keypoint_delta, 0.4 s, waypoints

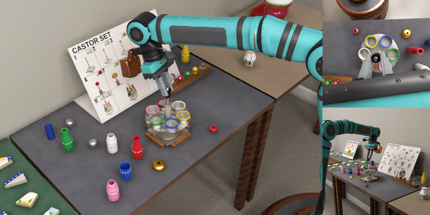R 4 815 1014, 31 93 -21, -56 0 -83, 21. Camera 1009, -1 66 75, 100 2 0

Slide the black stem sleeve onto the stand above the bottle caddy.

R500535501488499484510499515
